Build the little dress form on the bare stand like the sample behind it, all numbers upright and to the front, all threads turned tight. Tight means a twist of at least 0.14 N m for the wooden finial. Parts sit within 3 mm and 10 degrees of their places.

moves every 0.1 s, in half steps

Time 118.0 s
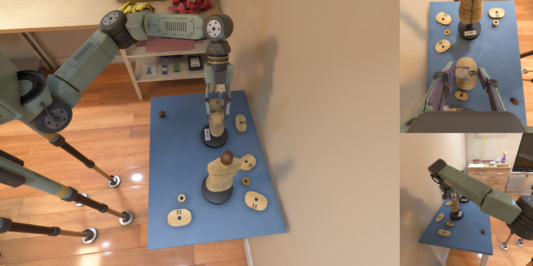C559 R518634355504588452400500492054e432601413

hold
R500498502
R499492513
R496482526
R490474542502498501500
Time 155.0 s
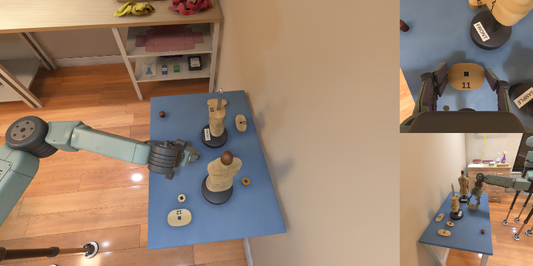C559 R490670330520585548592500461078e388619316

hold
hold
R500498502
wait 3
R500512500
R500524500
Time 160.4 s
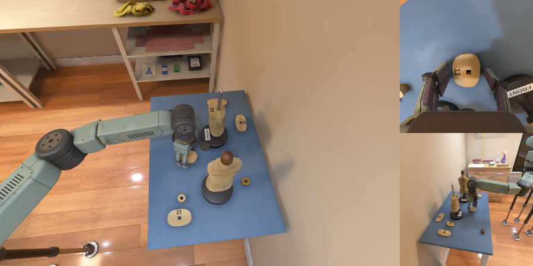C559 R490678330500600500539500592076e402628312

R500510500
hold
hold
R500500500500500498475
hold
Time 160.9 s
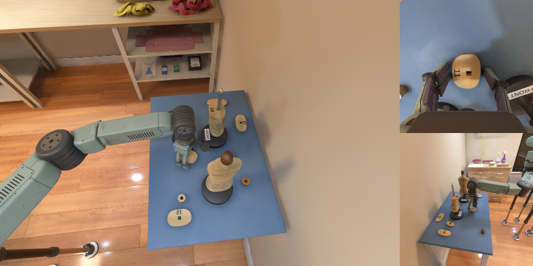C559 R490679330500600500539500592076e402629312

R500500500500500500500
hold
hold
hold
hold
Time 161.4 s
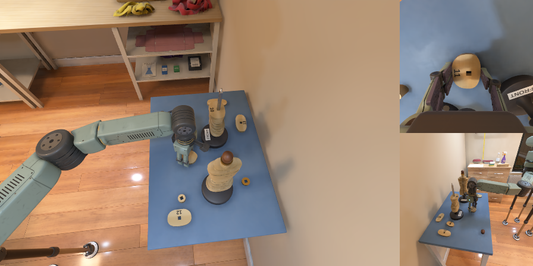C559 R490679330500600500539500592057e402629312

hold
hold
hold
R500482498
R497462497
R491442490500502500500
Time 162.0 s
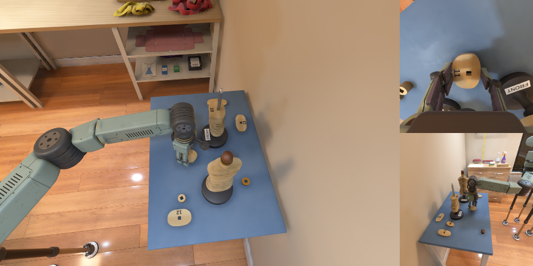C559 R489674329500600500539500592057e402627312

R482434480500506500500
R470426464500510500500
R458424449500512500500e448422513
R446428435500514500500e435404513
R441440431499514502500e440426507
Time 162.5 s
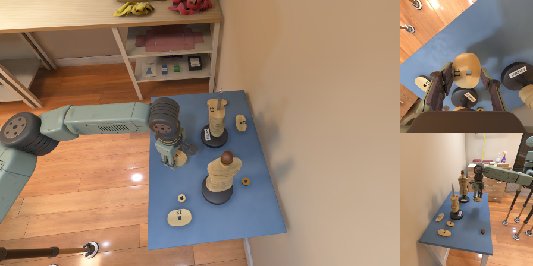C559 R479655317501600501548498588057e391612315

R439450425497516503500e446456506
R436454421497518503500e445454502
R433454418498518500500e441444497
R436456419498518500500e447454495
R436456419498518500500
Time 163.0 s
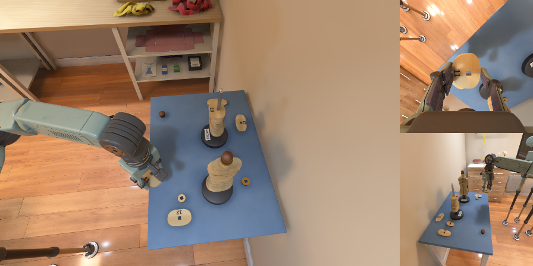C559 R463643296501600501562499579057e376599315

R436458421499516502500
R437460423499514502500
R440460427499512502500
R449466439496510501500
R460474450
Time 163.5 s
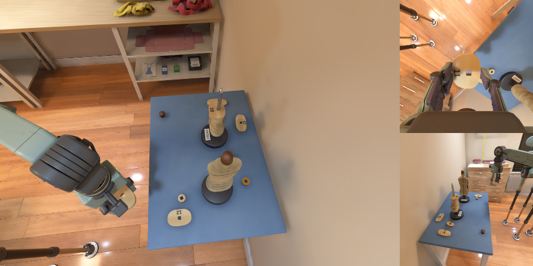C559 R448634279501600500570499571057e367593314

R472482462498504500500
R481486474
R489492488
hold
hold
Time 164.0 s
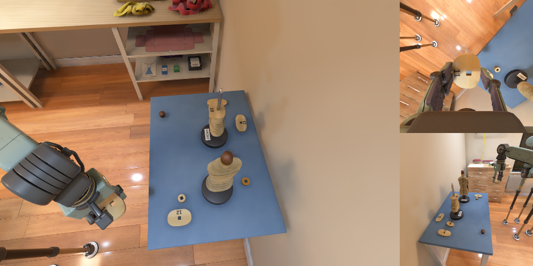C559 R444631274501600500571500571057e365592313

hold
hold
B501501500
B503503500
B506506500
B511511500
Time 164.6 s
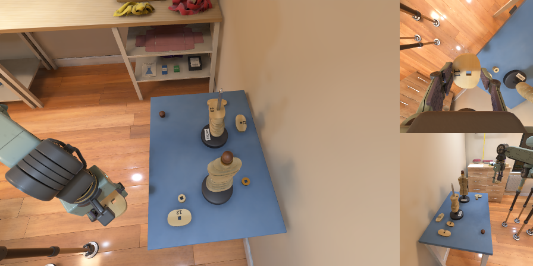C559 R444631276501600500571500571057e365592315

B516517500
B521521500
B525526500
B528529500
B532533500
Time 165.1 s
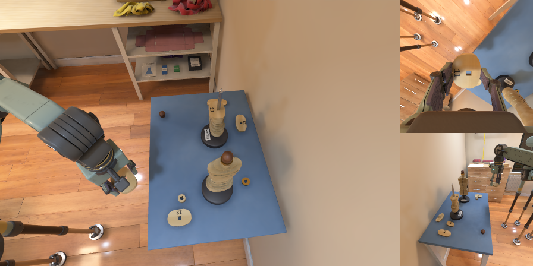C559 R449631293501600500571500571057e370592330

B535536500
B538539500
B540541500
B542543501
B543544501
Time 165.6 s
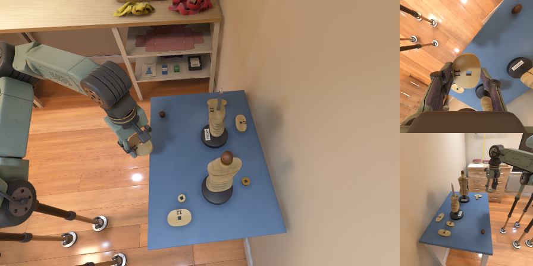C559 R457631322501600500571500571057e377592358

B544545500
B544545500
B543544500
B544544500
B541542500
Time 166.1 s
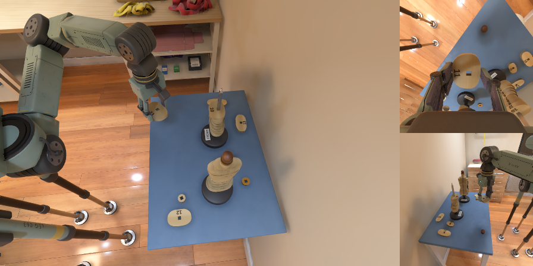C559 R465631351501600500571500571057e386592389

B540540500
B537538500
B534535500
B531532500
B528528500
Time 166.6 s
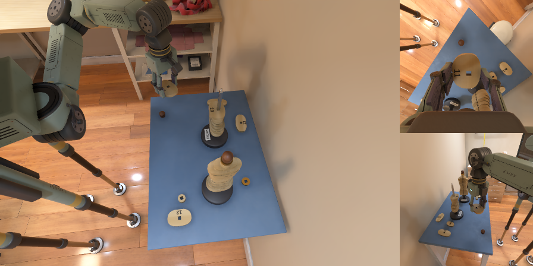C559 R473631379501600500571500571057e394592416

B524524500
B520521500
B515515500
B510510500
B505505500
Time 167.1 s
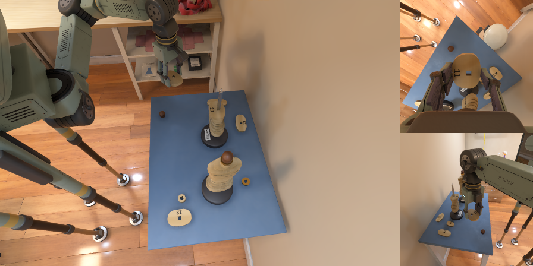C559 R477631390501600500571500571057e398592429

hold
R500500498
hold
hold
hold
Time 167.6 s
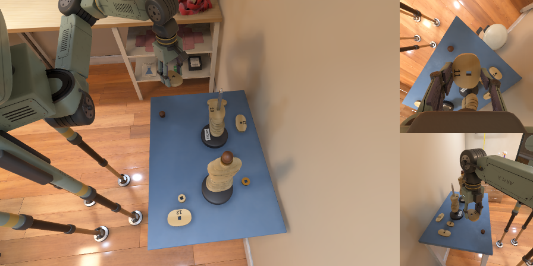C559 R477631390501600500571500571057e398592429

R505488486
R510476473500502500500
R516462459500508500500
R520454449500514500500
R524444440500522500500
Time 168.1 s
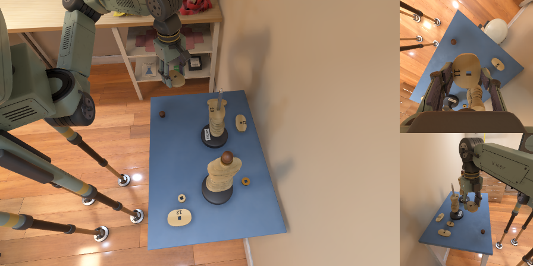C559 R480623381500600500576500565057e405586427

R527442435500526500500
R529438437500530500500
R532438438500534500500
R535440443498534500500
R540442448500534500500
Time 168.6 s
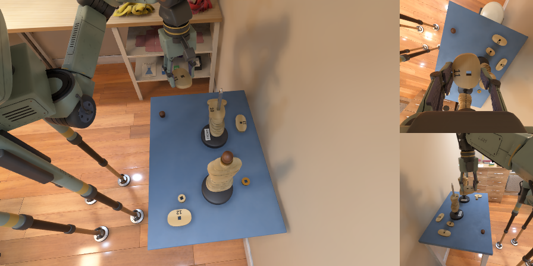C559 R489606364500600500591500541057e422578420

R555454457500534500500
R569464462500534500500
R581480469500530500500
R584490474500528498500
R577500480500522498500
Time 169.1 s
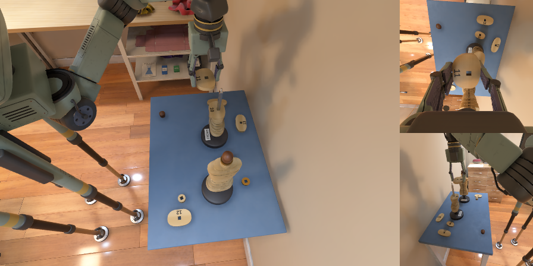C559 R507599355499600499599501514057e442575408

R564506485501514498500
R549506489501508498500
R533504493
R518502497500502498500
R506502500
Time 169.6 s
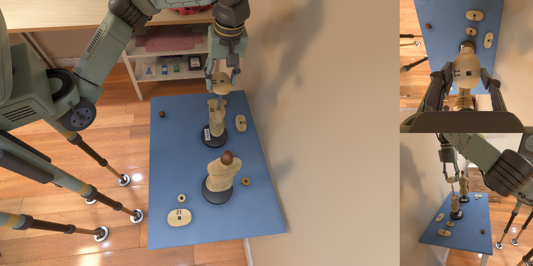C559 R517600353500600500600500508057e451576402

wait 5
R500500498
hold
hold
hold
R500510500
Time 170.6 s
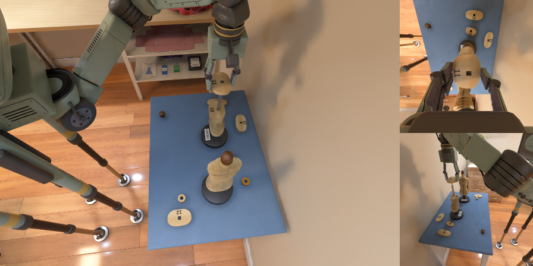C559 R517601353500600500600500508057e451577403

R500520500
R500524502
R500520502
R500518500
R500518500
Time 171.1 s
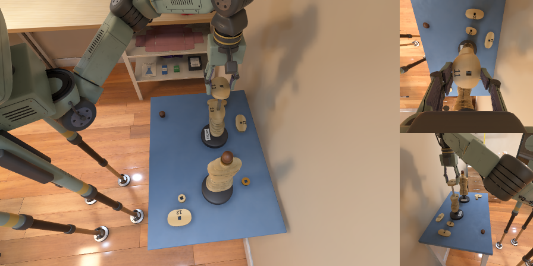C559 R517606353500600500600500508057e451579404

R500518500
R500518500
R500520500
R500526500
R500536500
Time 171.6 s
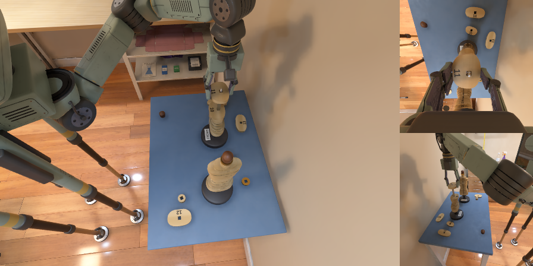C559 R517611353500600500600500508057e451581406

R500546500
R500556500
R500562500
R500556500
R500546500
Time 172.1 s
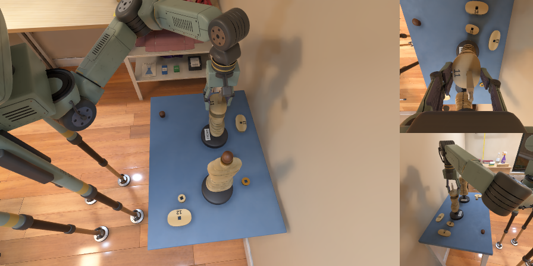C559 R517625353500600500600500508057e451588410

R500532500
R500520500
R500510500
hold
hold
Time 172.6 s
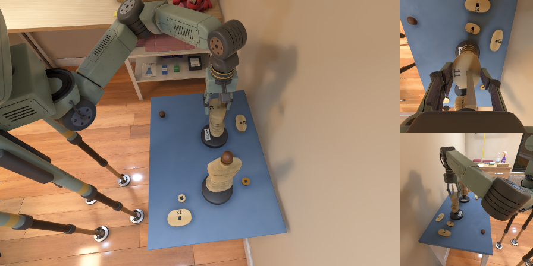C559 R517630353500600500600500508057e451590411

R500500500500498500514
hold
R500500500500500500500
hold
hold
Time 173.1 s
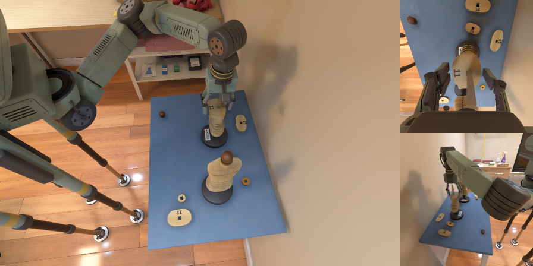C559 R517630353500600500600500508071e451590411

hold
R500492494
R501480481
R499464463500496500500
R495452448500492500500
R485446434500482500490
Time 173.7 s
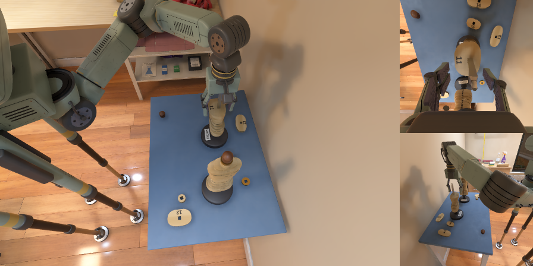C559 R517624346500600500599500511071e454586407

R472446416500470500500
R460456407500462500500e520468458
R445474400500456500500e529490461
R438496402500450500500e533504467
R437516407500446500500e535512468
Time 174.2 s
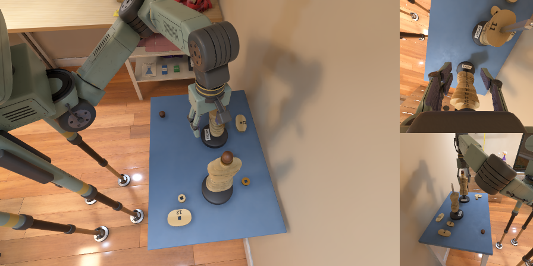C559 R505615323500600500589500545061e459579396

R439532406500442500500e534506464
R446544411500442500500e538512461
R452554411498440500500e546522455
R461562413498442500500e549530450
R468568415498442500500e551536443
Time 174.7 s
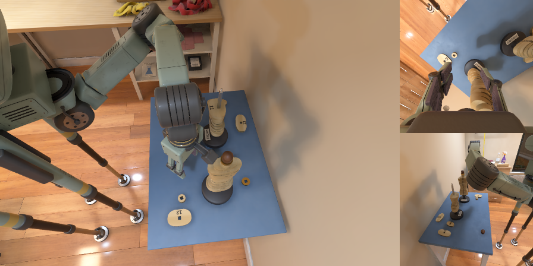C559 R491627299500600501555499583061e470583385

R472576414498442500500e546530439
R477582419498444500500e546538439
R483588426500448500500e542542440
R487594435500454500500e534538446
R489598443500458498500e527532452
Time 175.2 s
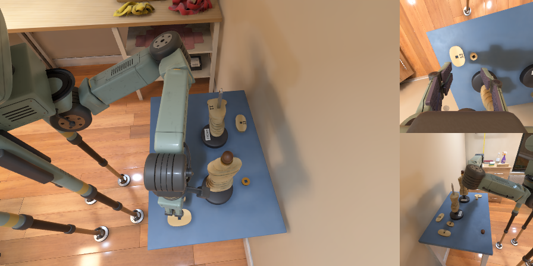C559 R485649279500600501510499599061e482593368

R494588460498466499500
R498576476498476499500
R501562487498486500500
R500546494
R500526500
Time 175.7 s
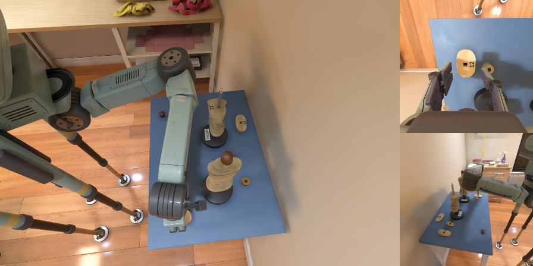C559 R485668272500600500491500600061e485599362

R500510502
hold
hold
R500500500
R500508498500498498500
R500524498
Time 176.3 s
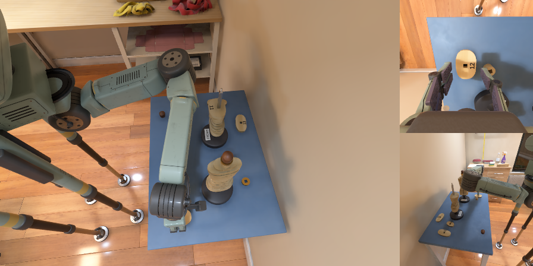C559 R485669272500600500490500600061e485600362

R500538498500496500500
R500540498
R500534500
R500524500
R500514500
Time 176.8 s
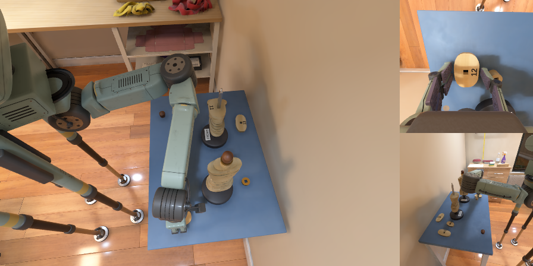C559 R485678272500600500489500599061e487604361

hold
hold
R500500500500500500485
hold
hold
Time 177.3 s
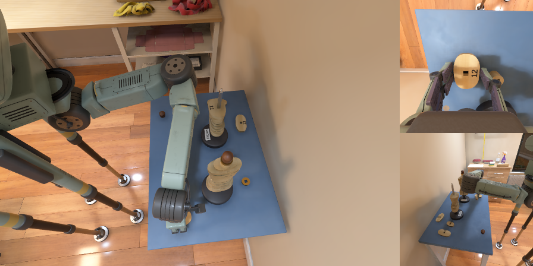C559 R484679272500600500489500599059e487604361

hold
hold
hold
R500500500500500500493
R500500500500500500504
